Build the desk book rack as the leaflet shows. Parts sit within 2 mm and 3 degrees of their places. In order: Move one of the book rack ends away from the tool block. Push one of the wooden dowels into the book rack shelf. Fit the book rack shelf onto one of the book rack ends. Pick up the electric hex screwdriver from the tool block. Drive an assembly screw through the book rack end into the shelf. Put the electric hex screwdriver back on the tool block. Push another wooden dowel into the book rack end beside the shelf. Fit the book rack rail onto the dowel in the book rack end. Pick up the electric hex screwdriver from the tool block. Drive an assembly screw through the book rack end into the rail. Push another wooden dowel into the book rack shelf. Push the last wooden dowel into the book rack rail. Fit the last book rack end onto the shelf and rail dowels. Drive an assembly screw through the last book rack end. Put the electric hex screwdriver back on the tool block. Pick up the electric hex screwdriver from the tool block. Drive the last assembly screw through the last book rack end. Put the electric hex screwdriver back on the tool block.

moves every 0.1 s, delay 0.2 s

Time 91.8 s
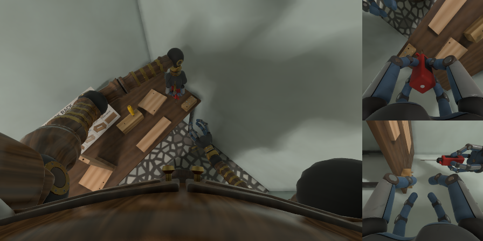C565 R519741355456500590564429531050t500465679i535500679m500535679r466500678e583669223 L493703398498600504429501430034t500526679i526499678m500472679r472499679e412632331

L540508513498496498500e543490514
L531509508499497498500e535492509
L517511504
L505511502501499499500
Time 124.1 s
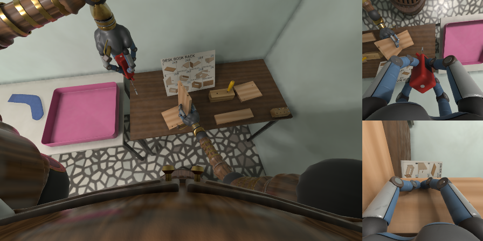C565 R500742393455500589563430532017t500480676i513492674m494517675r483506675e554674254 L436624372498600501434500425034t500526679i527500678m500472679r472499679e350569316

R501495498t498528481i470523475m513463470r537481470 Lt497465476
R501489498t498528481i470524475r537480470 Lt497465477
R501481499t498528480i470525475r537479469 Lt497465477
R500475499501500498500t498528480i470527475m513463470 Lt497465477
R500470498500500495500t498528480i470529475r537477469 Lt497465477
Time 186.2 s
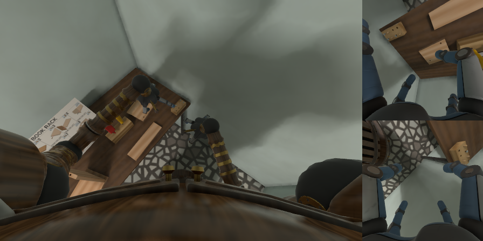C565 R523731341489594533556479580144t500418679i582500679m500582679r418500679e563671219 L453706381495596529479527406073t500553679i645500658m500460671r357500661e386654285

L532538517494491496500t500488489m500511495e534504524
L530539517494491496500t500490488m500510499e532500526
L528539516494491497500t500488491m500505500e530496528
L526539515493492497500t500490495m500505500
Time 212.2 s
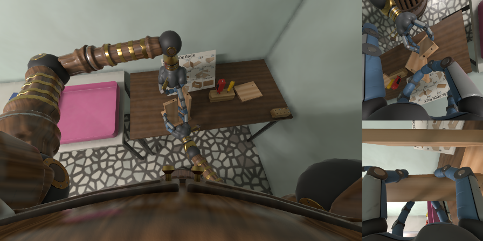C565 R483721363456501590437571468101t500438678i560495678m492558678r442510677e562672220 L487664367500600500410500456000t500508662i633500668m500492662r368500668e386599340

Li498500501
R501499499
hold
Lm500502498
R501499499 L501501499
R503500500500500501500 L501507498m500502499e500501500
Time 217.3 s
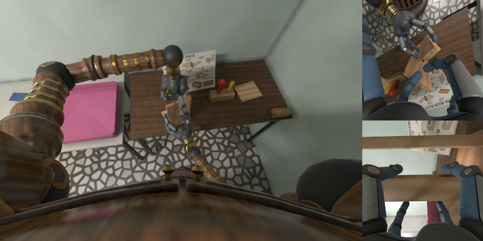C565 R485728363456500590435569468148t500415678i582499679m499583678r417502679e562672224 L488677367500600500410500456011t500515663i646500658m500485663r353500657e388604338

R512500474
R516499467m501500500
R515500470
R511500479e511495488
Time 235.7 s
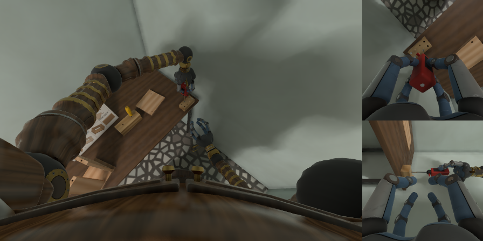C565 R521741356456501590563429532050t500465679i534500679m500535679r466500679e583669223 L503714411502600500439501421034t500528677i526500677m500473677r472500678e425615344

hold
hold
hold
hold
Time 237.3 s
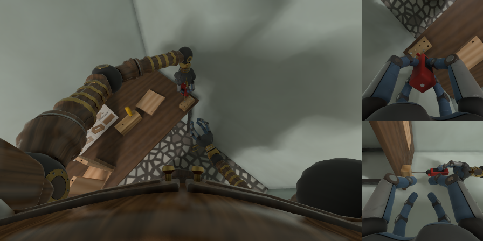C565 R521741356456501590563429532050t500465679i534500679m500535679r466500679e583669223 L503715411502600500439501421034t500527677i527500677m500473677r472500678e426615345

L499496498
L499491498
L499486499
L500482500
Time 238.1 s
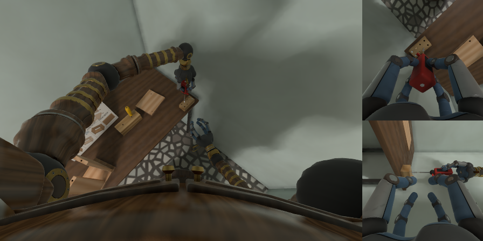C565 R521741356456501590563429532050t500465679i534500679m500535679r466500679e583669223 L502706411502600500439501421034t500527677i527500677m500473677r472500678e421610346

L503463485499500498500e487488503
L505459477499500498500e484489502
L506457472499500498500e484489501
L506457470499500498500e486489501
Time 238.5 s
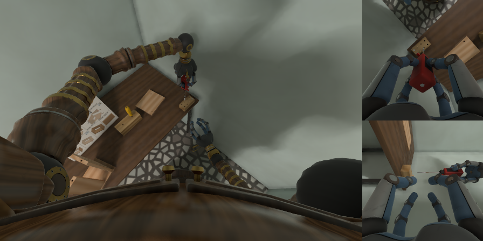C565 R521741356456501590563429532050t500465679i534500679m500535679r466500679e583669223 L504691406504600500439502421034t500527677i527500677m500473677r472500678e414605347

L506457469499500498500e488489502
L507459468e491490502
L507459467500499499500e493489502
L507459466501499499500e494489502
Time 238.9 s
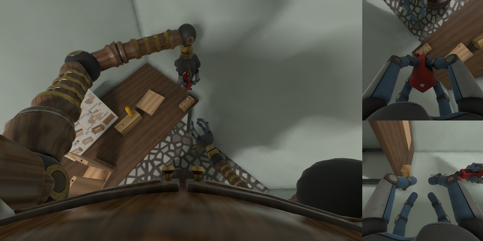C565 R521741356456501590563429532050t500465679i534500679m500535679r466500679e583669223 L507672393507600500439504421034t500527677i527500677m500473677r472500678e408600348

L507460466501500500500e496488503
L506461465501500500500e500485505
L506460465501500501500e502483506
L505460466501500501500e504484506
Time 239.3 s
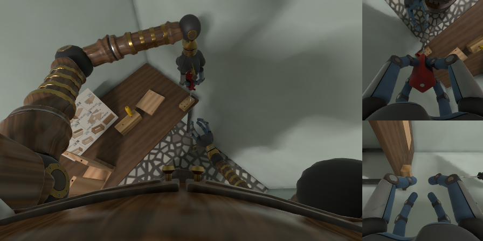C565 R521741356456500590563429532050t500465679i534500679m500535679r466500679e583669223 L510655379508600502440506420034t500527677i527500677m500473677r472500678e405595349

L504459466501500501500e505479507
L503458467500500502500e503462510
L502456469e506457510
L501456471498501502500t501469480i456499467m499545466r547499464e506469507
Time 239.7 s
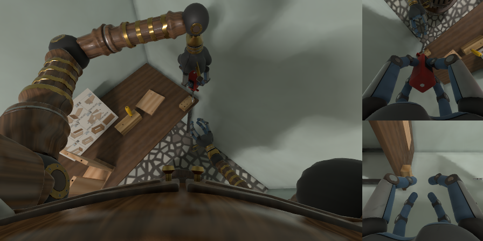C565 R521741356456501590563429532050t500465679i534500679m500535679r466500679e583669223 L512637364506600505440508420034t500527677i527500677m500473677r472500678e406583352

L500458474497501502500e507474505
Re499501501 L500461478496501502500e505458505
Re499503499 L500470484e501452503
L500479489497500501500e499461500
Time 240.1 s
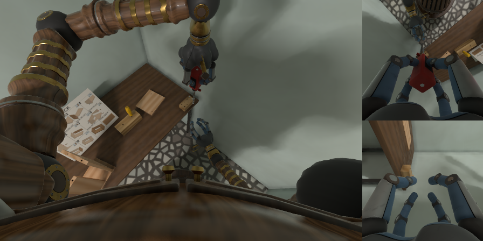C565 R521742356456500590563429532050t500465679i534500679m500535679r466500679e583670224 L512620353503600503439504421034t500527677i527500677m500473677r472500678e408568355

L500488494e499477499
Re501500502 Le500494500
hold
hold
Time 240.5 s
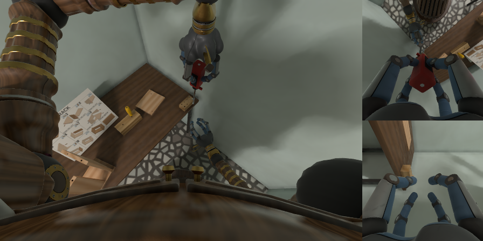C565 R521741356456501590563429532050t500465679i534500679m500535679r466500679e583669223 L512611349502600500439501421034t500527677i527500677m500473677r472500678e408555355

L499499498
hold
hold
hold
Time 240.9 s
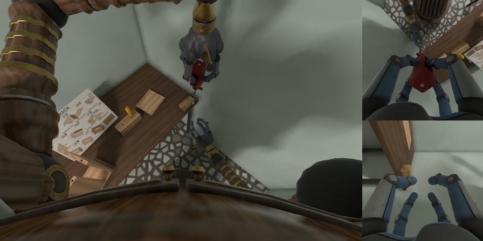C565 R521741356456501590563429532050t500465679i534500679m500535679r466500679e583669223 L512612349502600499439501421034t500527677i527500677m500473677r472500678e408556354

hold
B497503506
B491508517
B484514529
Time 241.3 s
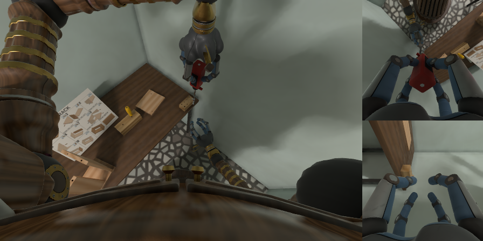C565 R520741356456501590563430532050t500465679i534500679m500535679r466500679e582669222 L512612349502600499439500421034t500527677i527500677m500473677r472500678e408556355

B478519540
B472523550
B467527558
B464530565
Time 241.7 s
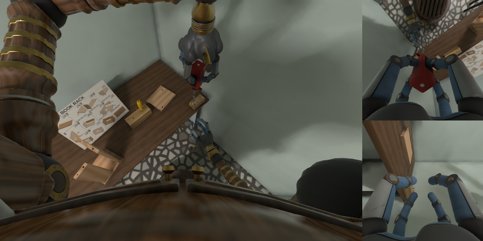C565 R520741355455501590563429532050t500465679i534500679m500535679r466500679e582669222 L511612348502600499439501421034t500527677i527500677m500473677r472500678e406556353

B461532570
B459533574
B458533575
B458533575
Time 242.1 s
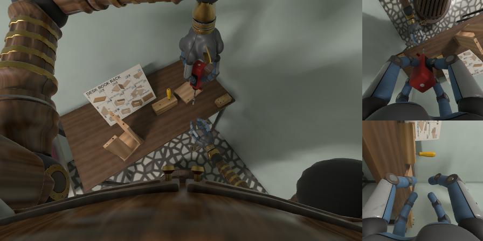C565 R521741356456501590563429532050t500465679i534500679m500535679r466500679e583669222 L512612348502600499439501421034t500527677i527500677m500473677r472500678e408556354

B460532572
B463530568
B466527561
B471524553
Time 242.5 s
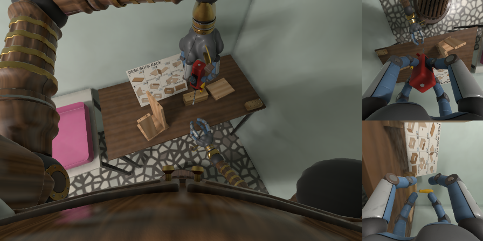C565 R521741356456501590563429532050t500465679i534500679m500535679r466500679e584669224 L512612349502600499439501421034t500527677i527500677m500473677r472500678e409556355

B477520544
B482515533
B488510521
B495505510
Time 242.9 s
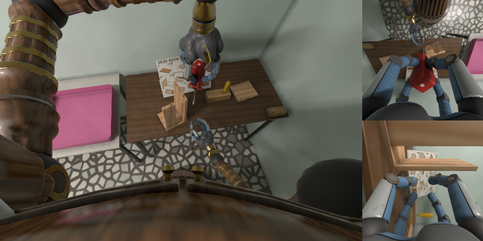C565 R522741357456501590563429531050t500465679i534500679m500535679r466500679e584669224 L512612349503600500439501421034t500527677i527500677m500473677r472500678e409557355

hold
hold
hold
hold
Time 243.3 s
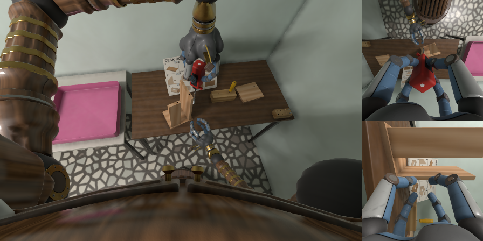C565 R521741357456501590563429532050t500465679i534500679m500535679r466500679e583669224 L512612349502600499439501421034t500527677i527500677m500473677r472500678e408557355

hold
hold
hold
hold
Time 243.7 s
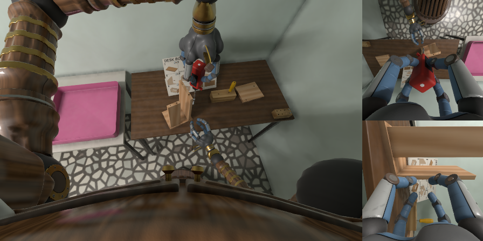C565 R521741356456501590563429532050t500465679i534500679m500535679r466500679e583669223 L512612349502600500439501421034t500527677i527500677m500473677r472500678e408556355

hold
R496499505
R492499512
R488499519
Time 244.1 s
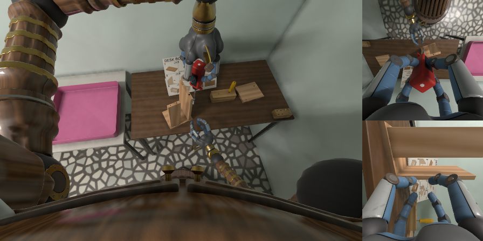C565 R520741357456501590563429532050t500465679i534500679m500535679r466500679e582670224 L512612349502600499439501421034t500527677i527500677m500473677r472500678e408556355

R486499523500501500500
R485499526
R486500527
R486499527
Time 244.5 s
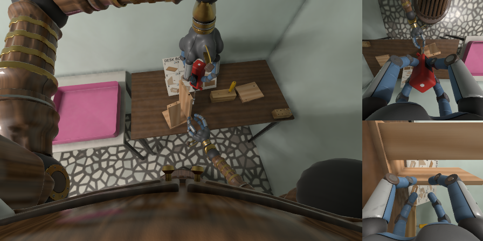C565 R515741367456500590564429531050t500465679i534500679m500535679r466500679e576672232 L512612349502600499439501421034t500527677i527500677m500473677r472500678e408556355

R486499527
R486499527
R485499527
R486499528
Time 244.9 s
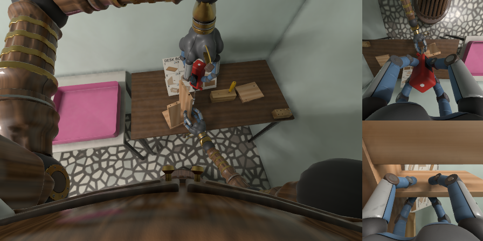C565 R508741380456500590564429531050t500465679i534500679m500535679r466500679e567674242 L512612349502600499439501421034t500527677i527500677m500473677r472500678e408556354

R487499527
R489499521
R492499515
R496499507
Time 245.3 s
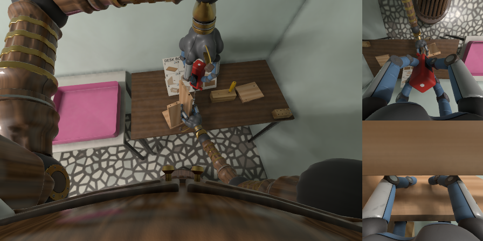C565 R502741392456500590564429531050t500465679i534500679m500535679r466500679e557674251 L512612349502600499439501421034t500527677i527500677m500473677r472500678e408556354

hold
Lt501470480i456498468m498545466r547500463
Rt500503500i497500500m500497500r503500500
Rt500505500i495500500m500495500r505500500
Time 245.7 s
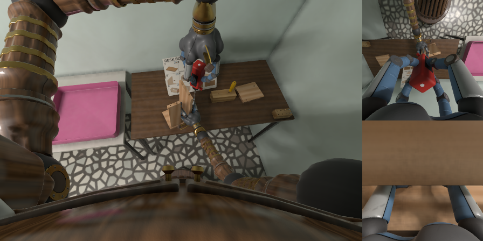C565 R502741394456500590564429531050t500465679i534500679m500535679r466500679e554674253 L512612349502600499439501421034t500527677i527500677m500473677r472500678e408556354

Rt500505500i494500500m500495500r506500500
Rt500505500i494500500m500494500r506500500
Rt500505500i494500500m500494500r506500500
Rt500505500i494500500m500494500r506500500 L500498498
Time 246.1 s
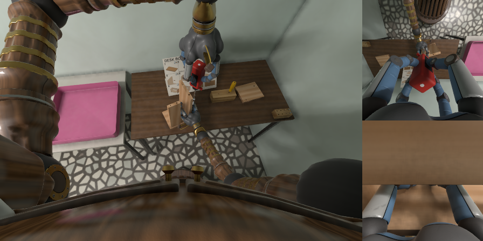C565 R502741394456500590564429531036t500472679i528500679m500528679r472500679e554674253 L512612349502600499439501421034t500527677i526500677m500473677r472500678e408556354

Rt500505500i494500500m500494500r501500500
Rt500505500i498500499m500499499r500500499
Rt500507496i489500494m500489494r512500494
Rt500518488i472501482m501471482r531500482
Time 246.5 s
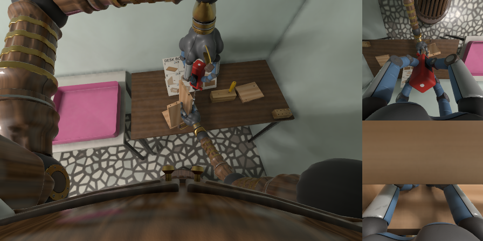C565 R502741394456500590564429531029t500476680i524500680m500525680r474500680e554674253 L512612349502600499439501421034t500527677i526500677m500473677r472500678e408556354

Rt500528480i459501470m501457469r544499469
Rt500530478i460504468m504458467r542495467
R501498498i466509473m508462470r538490470
Rt500528480i469512475m509462470
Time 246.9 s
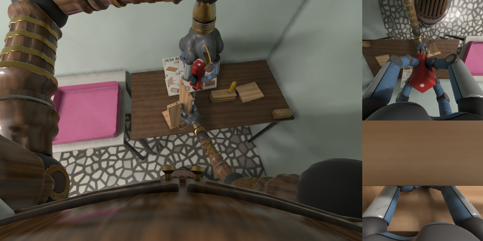C565 R502741394457501590564430531017t500481676i513493673m494518675r483507676e554674253 L512612348502600499439501421034t500527677i526500677m500473677r472500678e408556354

Ri469513476r538488471
Rt499528480m510462470r538487470
Rt499528480i469514476r538486470 Lt501470481i456499468m499545466
R500497498
R500491498t499529480i469516476m511462470r538484470
R500482499501500499500
R499474499502500498500t499529480i469518476m512463471r538483470
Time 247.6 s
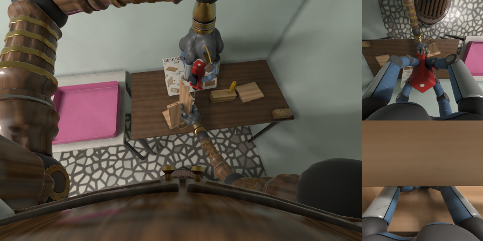C565 R502741394457501590564430531017t500481676i513493673m494517675r483506676e556674252 L512612348502600499439501421034t500527677i527500677m500473677r472500678e408556354

R499468498502500496500t499529479i470520476m513463471r538482469
R497462498502499491500t499529479i470522476r538481469
R495458497503499485500t498529479i470525476m511465472r537479469
R493457496504499480500t498529479i469528476r537477470
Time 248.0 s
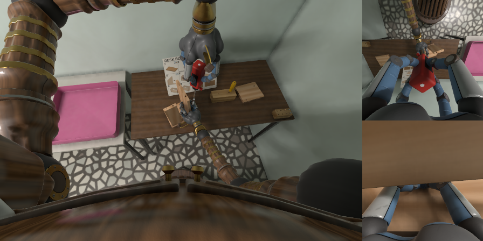C565 R502731393457502590560426530015t500481676i513489673m497515675r484506675e563674245 L512612348502600499439501421034t500527677i527500677m500473677r472500678e408556354

R492458495504498478500t498529479i469531475m507467474r535475470
R492460494504497477500t498530479i469534475m505467474r535472470
R491464494504497476500t498530478i469534474
R492469495504497477500t498530478r535472469
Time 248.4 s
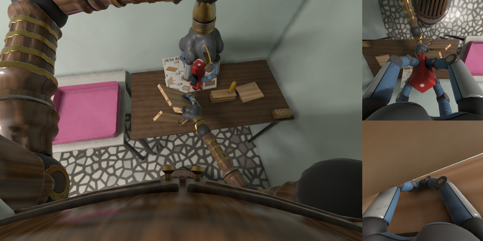C565 R499714392456510589532409526014t500481676i513486673m501514674r486508675e570673237 L512612348502600499439501421034t500527677i527500677m500473677r472500678e408556354

R491474494505496477500t498530478
R491484494505495477500t498530478
R491492494505494477500t498530478i468534473m505467474
R492496494505494477500t498530478
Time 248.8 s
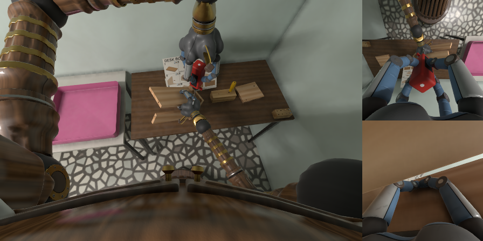C565 R495703391457519588494402518014t500481676i513487673m501514674r486508675e576673238 L512612348502600499439501421034t500527677i527500677m500473677r472500678e408556354

R492497494506494477500t498530478
R492497494507494477500t498530478
R491497493507493477500t498530478
R492497493507493477500t498530477
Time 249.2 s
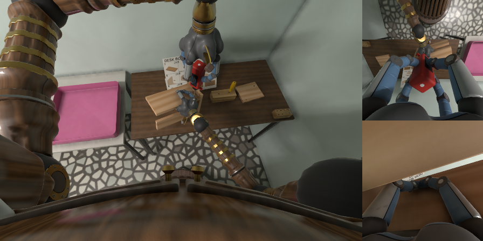C565 R492703389458525587458410506014t500481676i513487673m500514674r486508675e579672241 L512612348502600499439501421034t500527677i527500677m500473677r472500678e408556354

R492497494508493477500t498530477
R493497494510493477500t498531477m505467475
R493497494510493477500t498531478
R492498493510493477500t498531477
